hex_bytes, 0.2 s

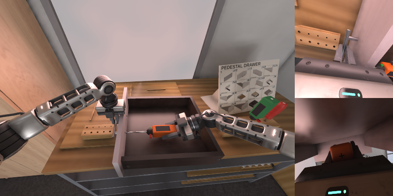R 74 464 288, -91 40 -6, 6 0 -100, 42. L -152 443 334, 1 100 0, 100 -1 6, 11. Base. Camera 539, 0 66 75, 100 0 0

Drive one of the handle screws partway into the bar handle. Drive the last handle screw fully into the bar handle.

7FB7FF814800800800B5D800800800800800800FF6800800800
